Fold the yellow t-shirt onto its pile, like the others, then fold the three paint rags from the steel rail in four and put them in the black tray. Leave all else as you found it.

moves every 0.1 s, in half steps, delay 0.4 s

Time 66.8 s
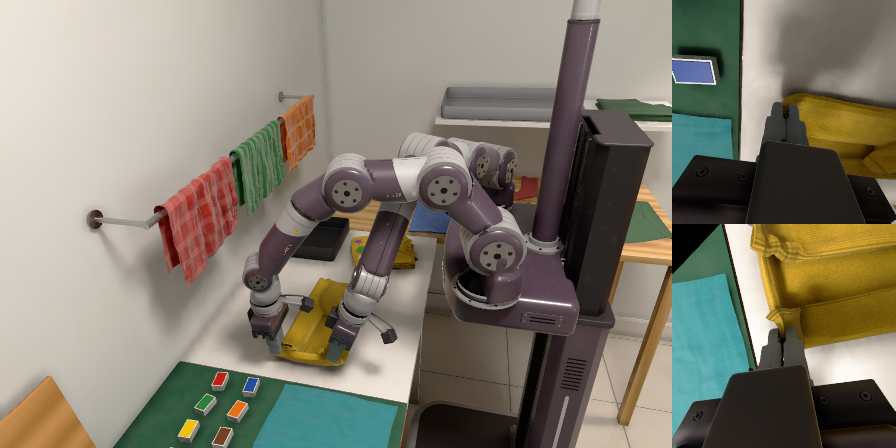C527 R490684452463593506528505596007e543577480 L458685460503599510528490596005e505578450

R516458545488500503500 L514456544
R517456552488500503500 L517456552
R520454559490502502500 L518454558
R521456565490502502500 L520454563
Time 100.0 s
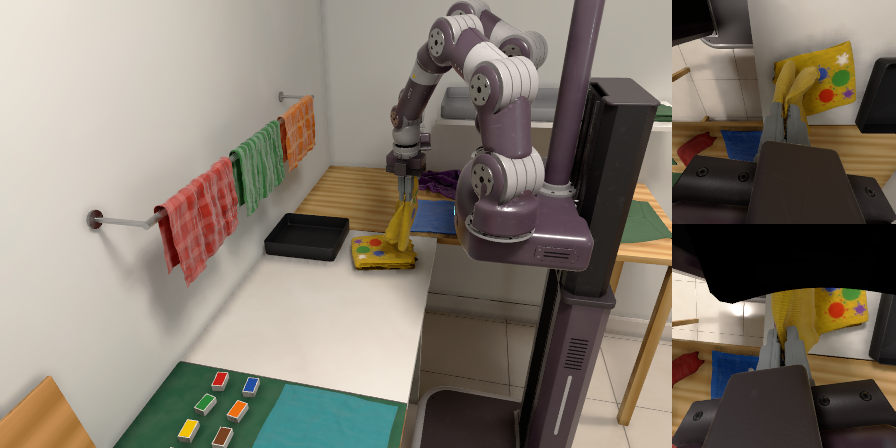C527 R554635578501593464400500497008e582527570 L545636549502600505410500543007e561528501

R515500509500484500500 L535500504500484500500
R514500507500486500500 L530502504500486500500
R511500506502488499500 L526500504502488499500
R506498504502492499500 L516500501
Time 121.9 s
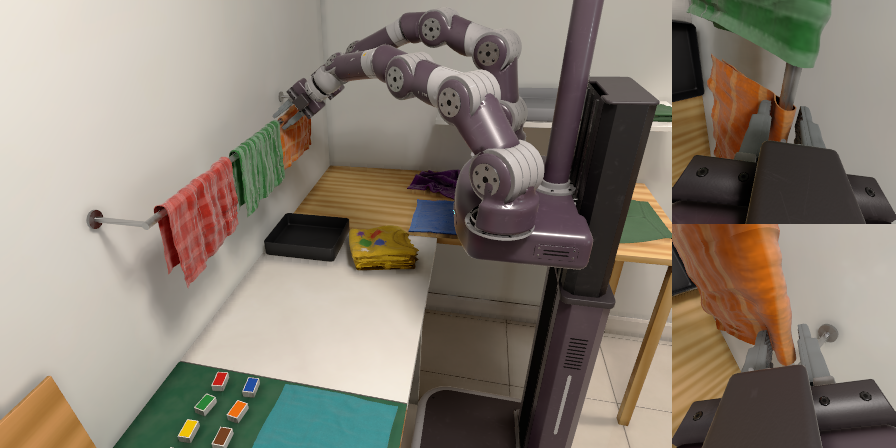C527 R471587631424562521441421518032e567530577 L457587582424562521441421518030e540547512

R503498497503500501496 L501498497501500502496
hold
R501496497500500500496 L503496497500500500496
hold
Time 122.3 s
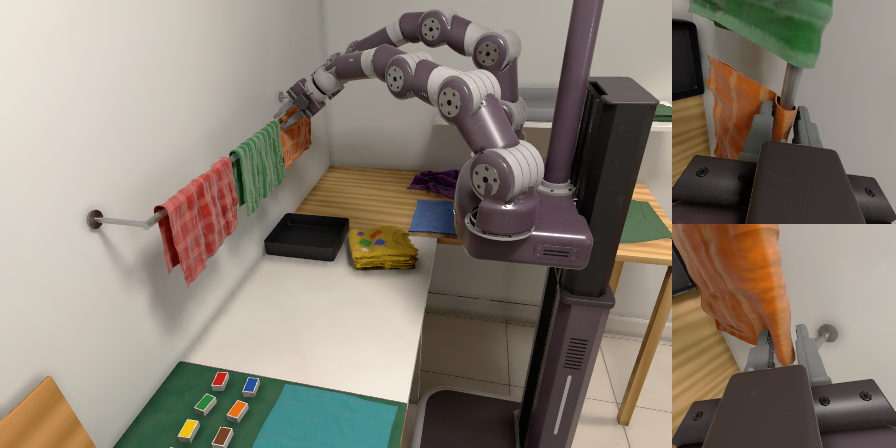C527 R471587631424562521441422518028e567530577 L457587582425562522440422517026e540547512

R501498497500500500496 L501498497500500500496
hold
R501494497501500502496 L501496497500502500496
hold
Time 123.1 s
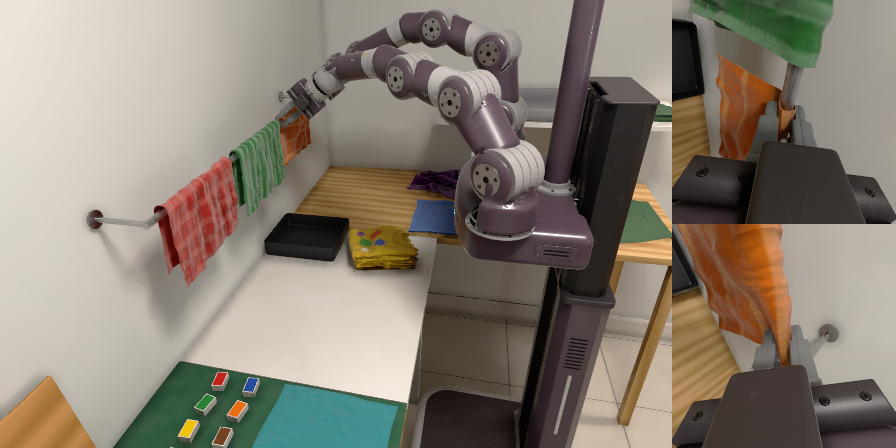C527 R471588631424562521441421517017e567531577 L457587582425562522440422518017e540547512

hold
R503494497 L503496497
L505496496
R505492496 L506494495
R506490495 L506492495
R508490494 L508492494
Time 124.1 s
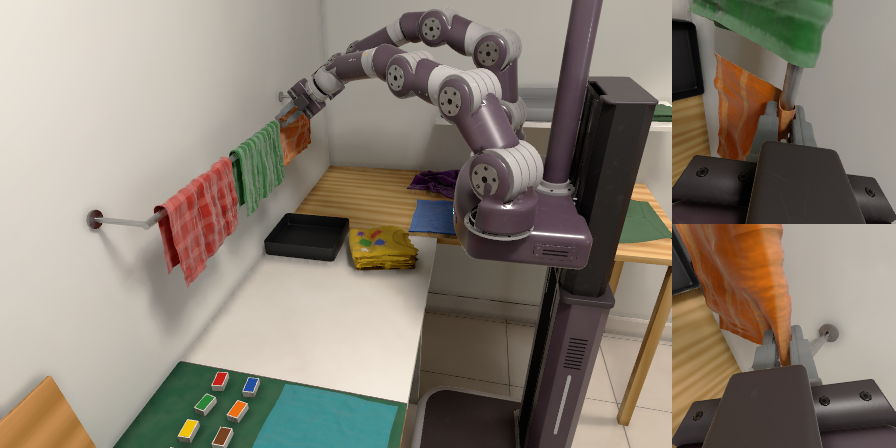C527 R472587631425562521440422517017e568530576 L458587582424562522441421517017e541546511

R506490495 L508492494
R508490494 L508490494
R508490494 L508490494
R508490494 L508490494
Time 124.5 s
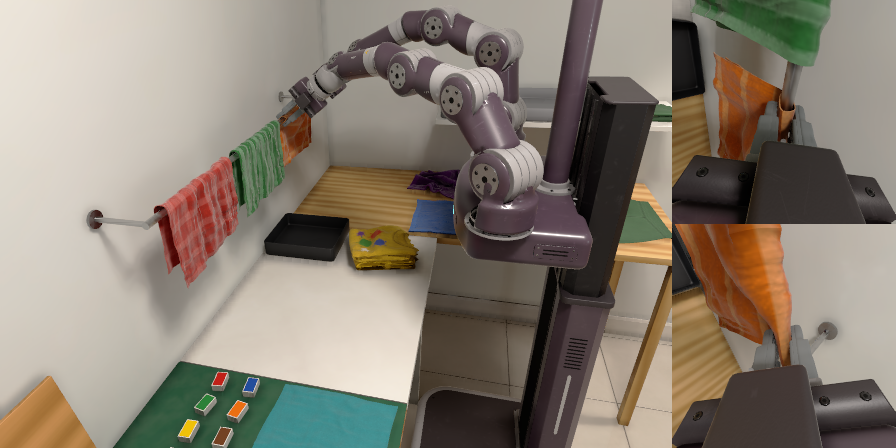C527 R473586631424562522441421517017e568529576 L459586582424562522441421517017e541545511

R506490495 L508490494
R505492496500500500505 L506492495500500500505
R503500497499500498505 L503498497500500500505
R505498497500500500505 L505498496
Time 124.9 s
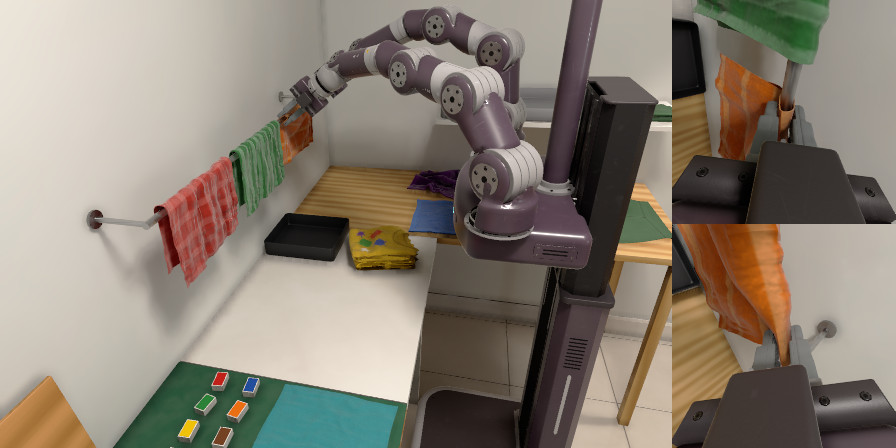C527 R474585630425562522441421517016e570528575 L460585581424562522441421517017e542544510

R509496496500500500505 L506496495500500500497
R508494494500500500505 L506496495
R505496496500500500505
hold
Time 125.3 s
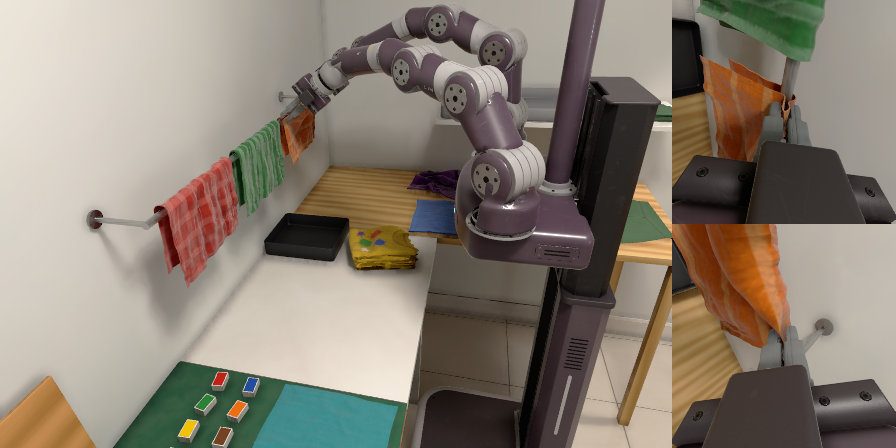C527 R475584630425562522441421518006e570528575 L461584581424561522441421517008e543543510

R501498497 L501500497500500500497
hold
hold
L503504497499500498505
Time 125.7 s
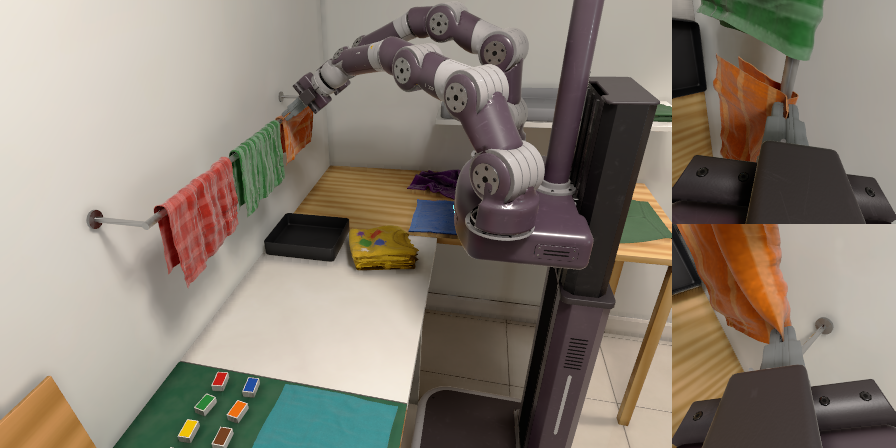C527 R476584630424562522441421518003e571528574 L462583581424561522441421517004e543542510

hold
hold
hold
hold
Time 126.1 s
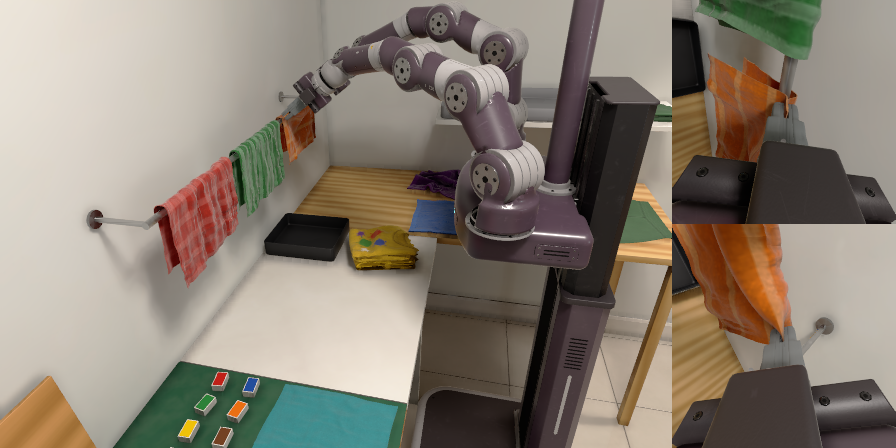C527 R476584630424562522441421518003e571527574 L462583581424561522442421517003e543543510

hold
hold
hold
hold
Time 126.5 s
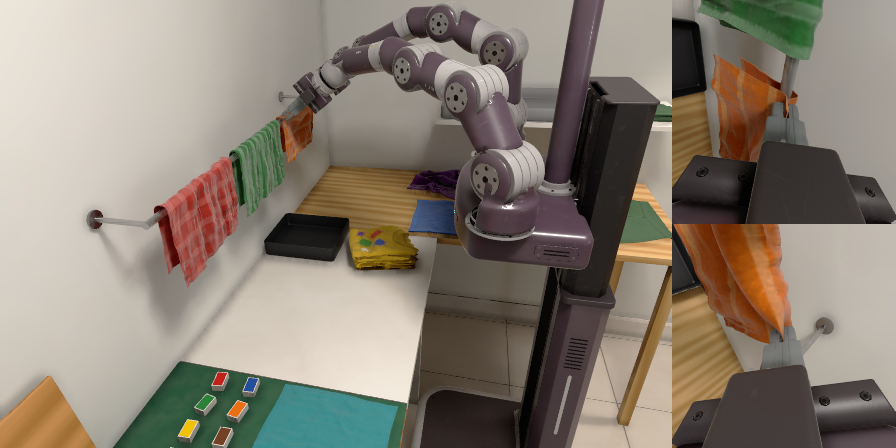C527 R476584630424562522441421518003e571527574 L462583581424561522441421517004e543543510

hold
hold
hold
hold
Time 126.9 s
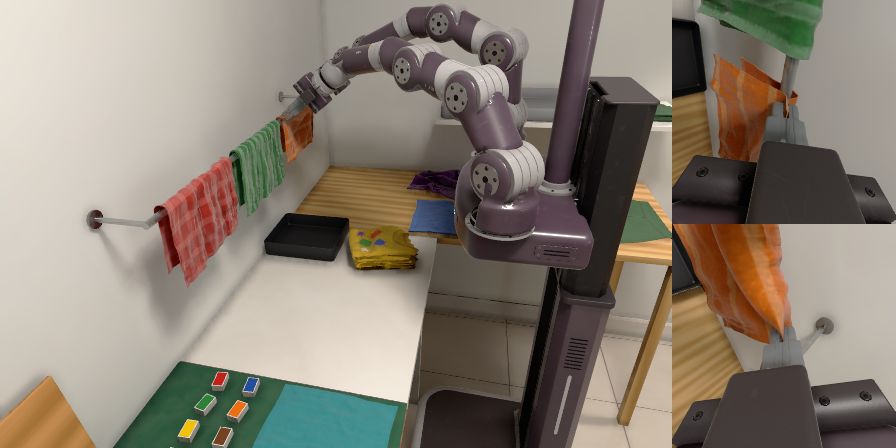C527 R476584630424562522441421518003e571527574 L462583581424561522441421517004e543543510

hold
hold
hold
hold
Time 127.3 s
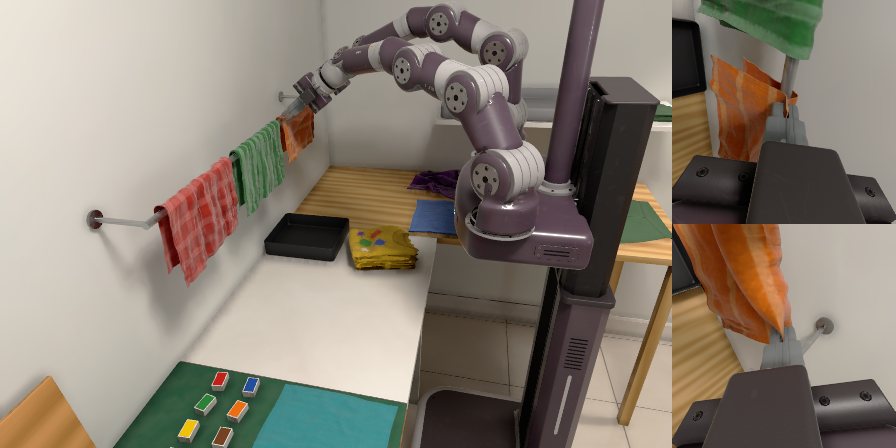C527 R476584630424562522441421518003e571527574 L462583581424561522441421517004e543543510

hold
hold
hold
hold
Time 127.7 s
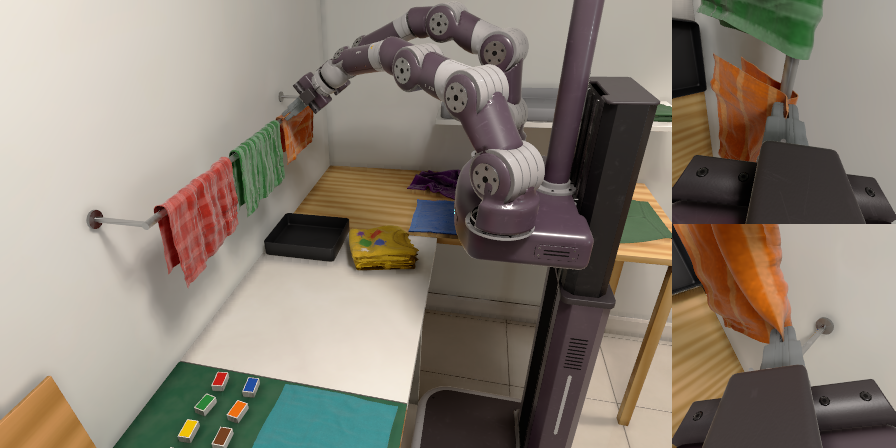C527 R476584630424562522441421518003e571527574 L462583581424561522441421517004e543543510

hold
R505488496500500500490 L505492496499500498490
R509478496 L508482494
R513472494 L512476492
R513472494 L513470494
R515470493 L515468493
R517470494 L516470492
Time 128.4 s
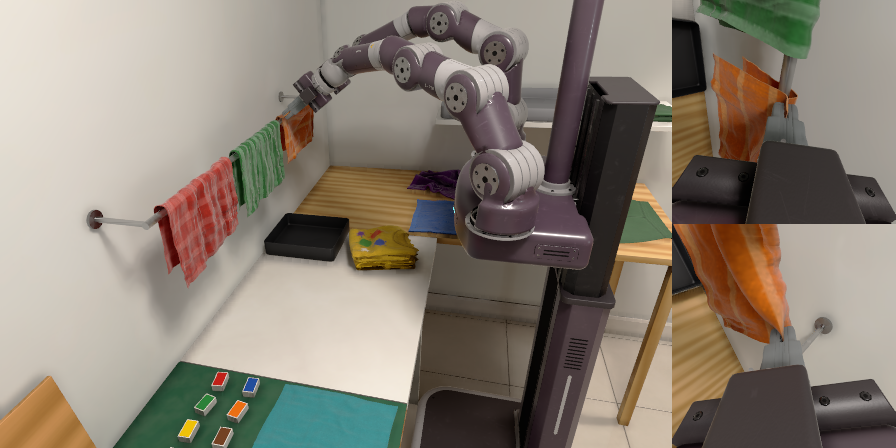C527 R476582629424562522441421518003e572526574 L462582581425562522441422518003e544542510

R519470493 L519470493
R518470492 L521472493
R520472491 L522472490
R522472490 L522474490
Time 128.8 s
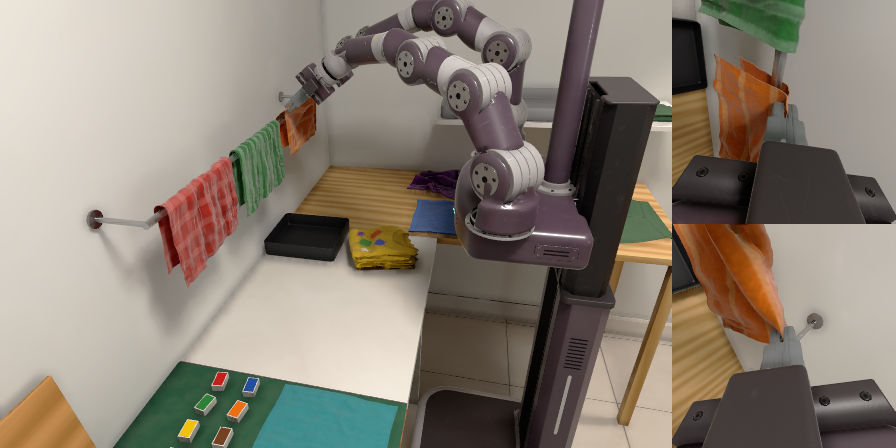C527 R479576629424562522441421518003e574523572 L465576580425562522441421517003e545538508

R525478488 L524476489
R528480489 L527480487
R532482488499500498500 L532484488499500498500
R537484485498500496500 L538484487498500496500
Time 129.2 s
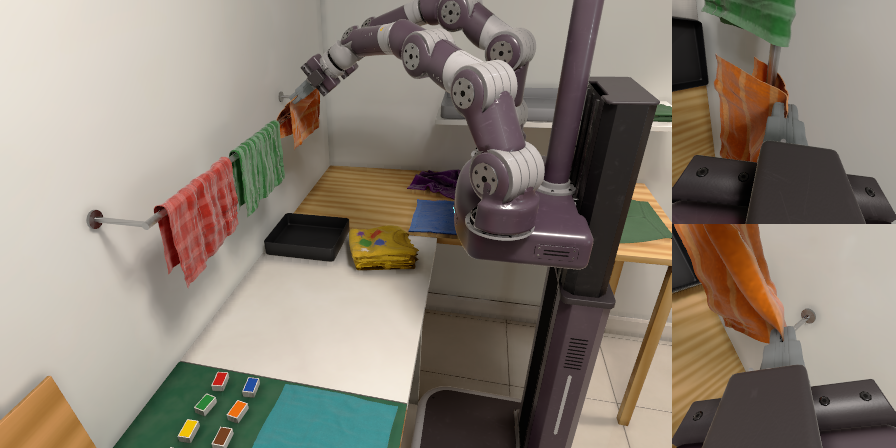C527 R483570627424562522441421518003e578520569 L469570579425562522441421517003e548534506

R542486485499498494500 L541484483498500496500
R545486484499498494500 L546486481498500496500
R546488481497500495500e526476479 L546488481499500494500e513490490
R544490480497500495500e524472480 L544490482499500494500
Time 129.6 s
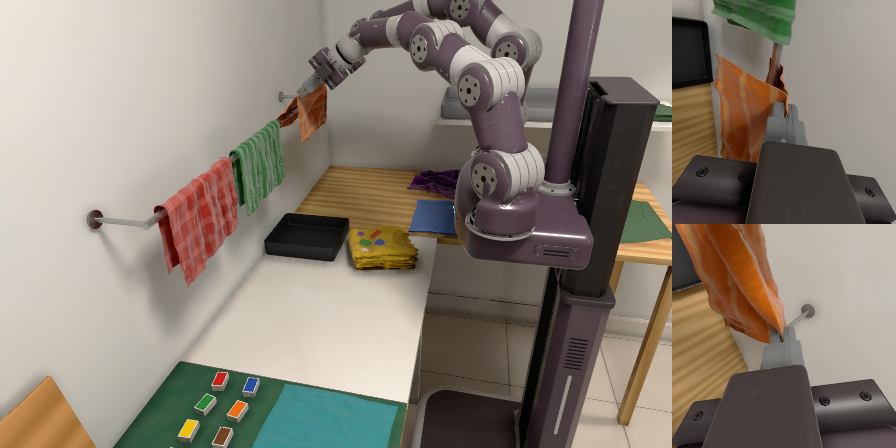C527 R490567625425562522440422518003e583518566 L476567577425563522440422518003e552530503

R536492483499500494500 L536492483499500494500
R528498485498500492500 L529498482497500493500
R519510480497500488500 L519510478497500488500
R511522475495500485500 L511524475495500485500
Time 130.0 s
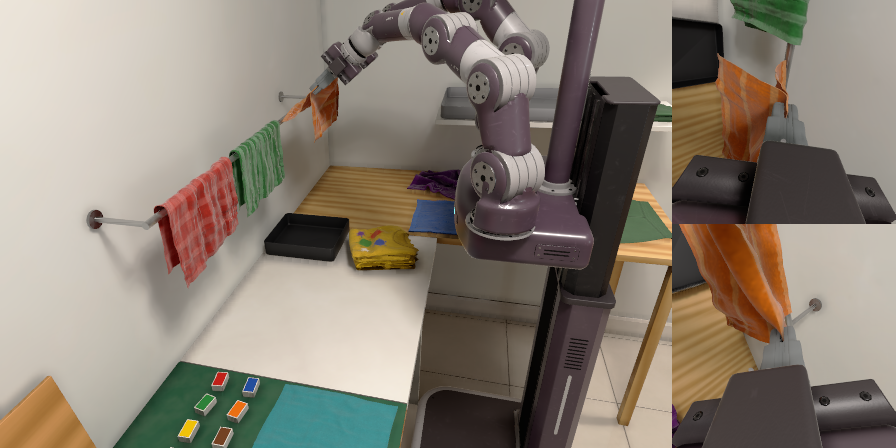C527 R499565622427566521437424519003e589513562 L485564573427565521437424518003e557527499

R500538467494500483500 L501540469494498483500
R494552463496500482500 L494550463494498483500
R491562460496500482500 L492562458496500482500
R489568457494500483500 L488570455496500482500
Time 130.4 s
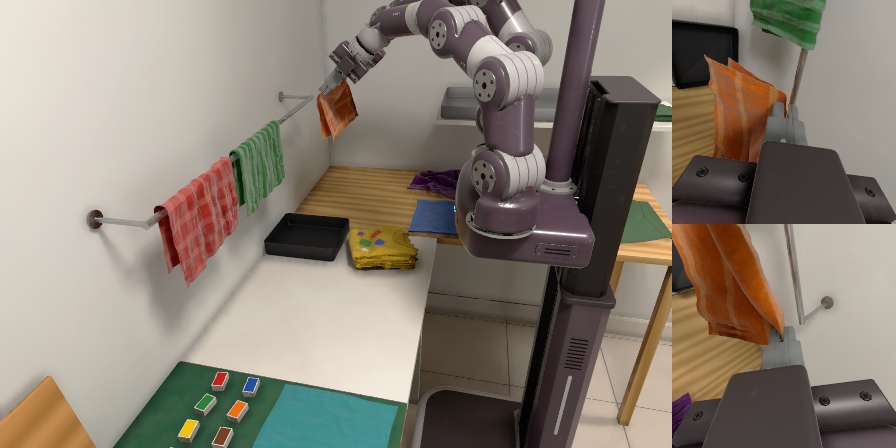C527 R504567618433572519431430520003e591511560 L490567570433571520431430520003e558524496

R486572451494500483500 L487572453494500483500
R486570451495500485500 L486570451494500483500
R487566449496500486500 L487566449495500485500
R487562449496498486500 L487562449496500486500
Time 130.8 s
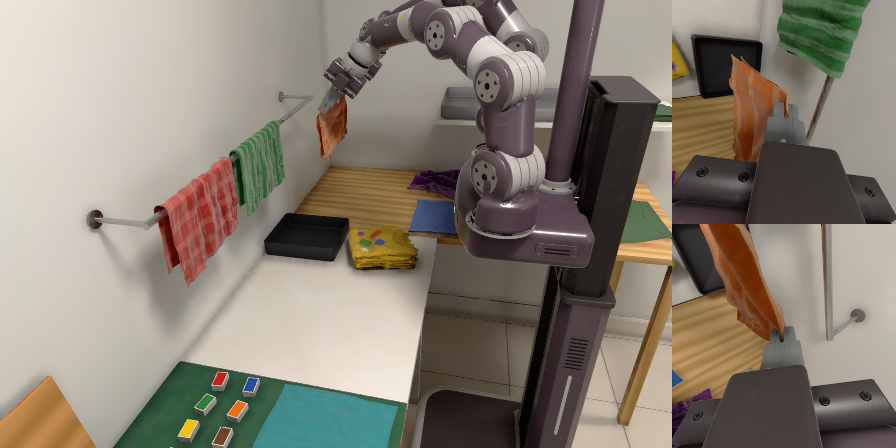C527 R501580611443580517423441523003e586512560 L487580561443580517423440522003e556525493

R486558445497498488500 L486558445498500490500
R481556440497500493500 L483556439498500492500
R480554437497500495500 L481556434498500492500
R480556432499500494500 L478556433498500492500
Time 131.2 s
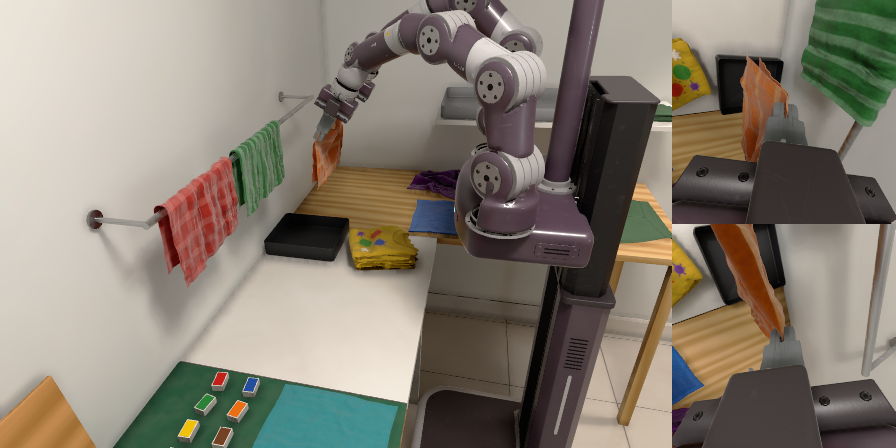C527 R498595600452587514417450524003e580515561 L484595551452587514417450525003e552526490

R477556431499500494500 L475554432497500495500
R475554430497500495500 L475556430497500495500
R475554430497500493500 L475554430497498495500
R473552431497500495500 L475552430497498495500
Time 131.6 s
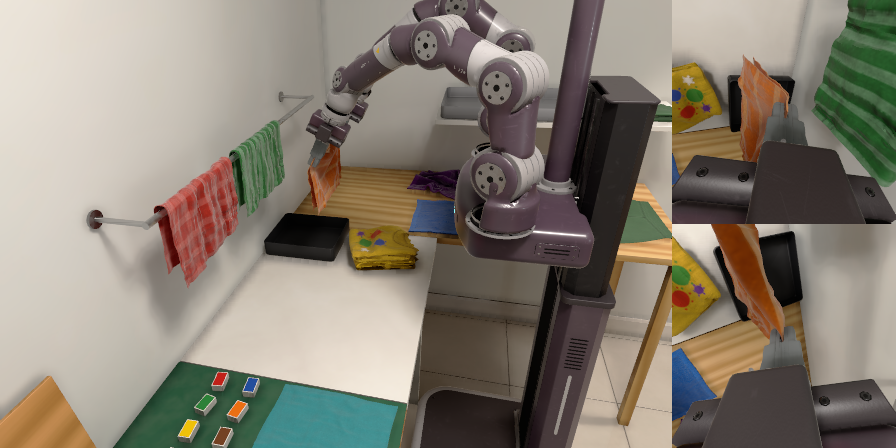C527 R493608587458590513414456525003e572518559 L479608538458590513414456525003e548528486

R474550433497500495500 L474550435497500495500
R475548437497498495500 L476550438497500493500
R478548442497498495500 L478548442497500495500
R478546446497500495500 L479546446497500495500
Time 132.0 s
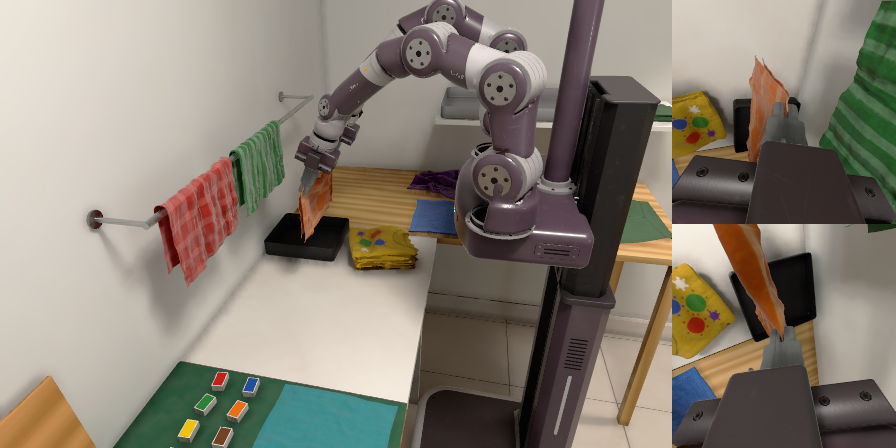C527 R487620573462592512412461526003e563524556 L473620524461592511412460526003e543531482

R479542450 L481542449
R482540456497500499500 L481540454499500498500
R483538459 L483538459
R483536464 L485536463
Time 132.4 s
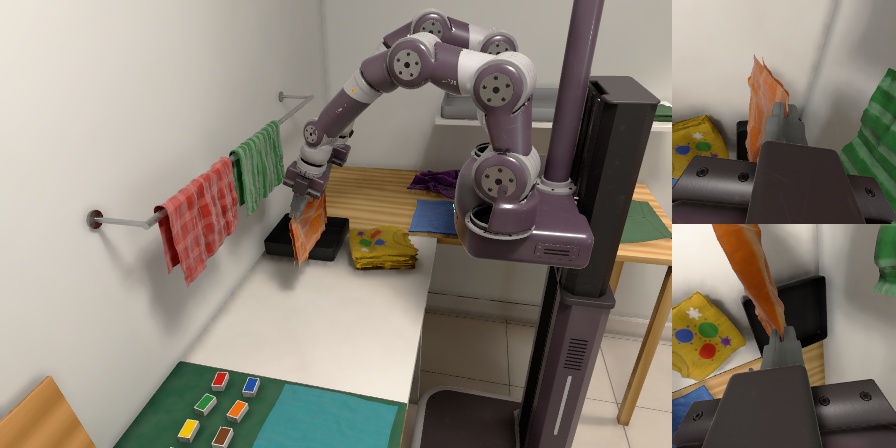C527 R482631560467594510410465526003e553531551 L468631511466594510410465527003e536535479

R484532465 L484532465
R485532467 L487532466
R488530468 L488530470
R489528472 L487526473
